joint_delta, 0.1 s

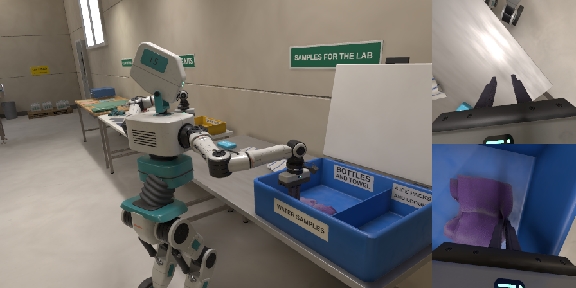R joints 98 129 -93 95 -96 96 76, 96 -675 58, -5 1 -100, -94 35 5, 9. L joints 111 47 -99 90 -76 96 -102, 493 266 182, 0 0 -100, -57 82 0, 42. Torso joints 301. Base. Camera -962 -1156 687, 75 60 -28, 61 -79 -7

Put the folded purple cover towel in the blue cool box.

R500500500500500500500531 B500500500
